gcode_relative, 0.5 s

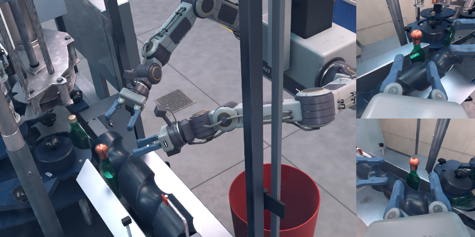R 621 -55 1088, 84 49 -23, 54 -77 33, 53. L 621 56 1067, 83 -47 -30, -56 -77 -32, 48. Base. Camera 967 977 1942, -35 -69 -63, -84 53 -11

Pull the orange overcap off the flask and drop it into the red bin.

T1 G91 G1 X18.3 Y13.6 Z-4.7 A14.6 B1.3 C1.0 S53.2
T2 G91 G1 X18.9 Y-9.6 Z-7.1 A-14.0 B2.1 C0.3 S47.6
